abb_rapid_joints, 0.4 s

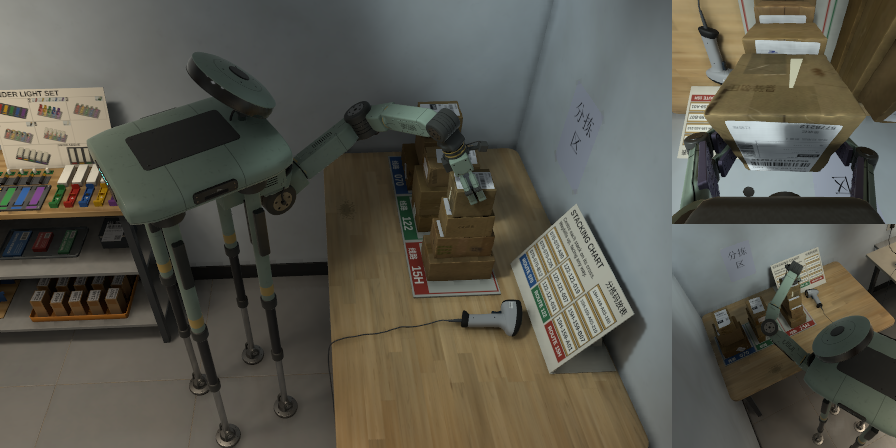R joints -3 114 67 84 91 97 -54, 679 -400 349, 40 -24 -88, 50 86 -1, 101. Torso joints 586. Base. Camera -353 -1283 1438, 39 61 -69, 84 -54 -1
MoveAbsJ [-3.1,113.8,67.3,84.0,90.7,97.3,-54.0], vmax, fine, tool0;
g_MoveTo 100.9;
Set_torso [585.6];
Set_base [0.0,0.0,0.0];

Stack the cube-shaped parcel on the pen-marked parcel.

MoveAbsJ [-3.2,113.7,67.4,84.1,90.8,97.2,-54.1], vmax, fine, tool0;
g_MoveTo 115.0;
Set_base [-0.1,-0.1,0.0];
